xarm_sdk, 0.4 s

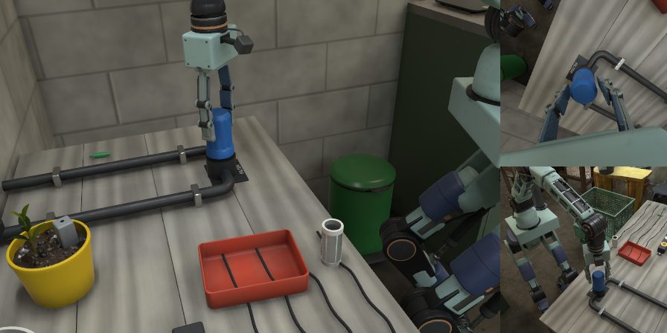R 613 83 120, 0 0 -100, 41 91 0, 64. Base. Camera 500 890 497, 6 -86 -51, -100 -4 -5
arm.set_servo_cartesian([613.1, 83.4, 119.5, 179.9, 0.0, 156.0])
arm.set_gripper_position(392)
base.move(0.0, 0.0, 0.0)

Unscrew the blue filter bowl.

arm.set_servo_cartesian([613.1, 83.0, 119.4, 180.2, 0.0, 104.2])
